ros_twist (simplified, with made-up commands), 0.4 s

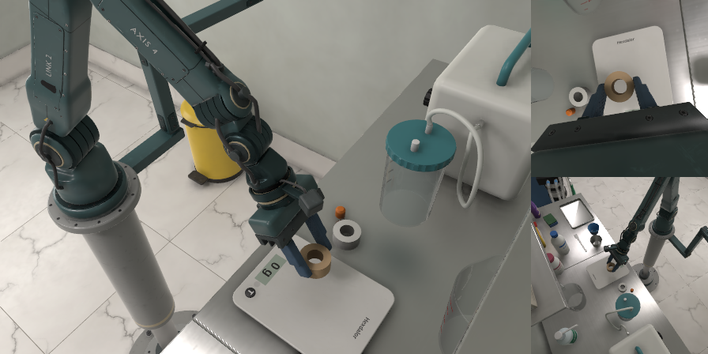R 444 104 92, 48 2 -88, 3 -100 -1, 47. Camera 663 -229 706, -46 50 -73, 78 62 -6

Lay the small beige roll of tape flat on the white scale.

twist: {linear: {x: 0.025, y: -0.044, z: -0.085}, angular: {x: 0.01, y: 0.00, z: -0.05}}
gripper: {position: 0.038}
